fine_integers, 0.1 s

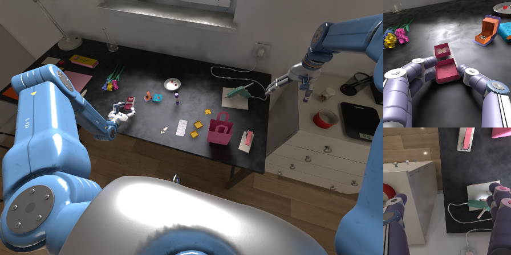R 659 -225 995, 0 0 -100, 0 100 0, 126, tips 0 -75 146, 12 74 147, -12 74 147. L 551 520 770, 89 17 -41, 8 -97 -21, 32, tips 0 25 146, 12 -24 147, -12 -25 147. Camera 143 19 1492, 47 14 -87, 28 -96 -1
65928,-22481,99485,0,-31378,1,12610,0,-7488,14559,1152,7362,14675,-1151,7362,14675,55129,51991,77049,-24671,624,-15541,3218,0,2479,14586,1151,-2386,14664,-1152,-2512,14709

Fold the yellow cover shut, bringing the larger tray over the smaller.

65947,-22480,99483,0,-31397,0,12610,0,-7487,14560,1152,7360,14675,-1151,7360,14675,55130,51980,77045,-24672,624,-15544,2937,0,2302,14485,1152,-2334,14642,-1151,-2310,14606
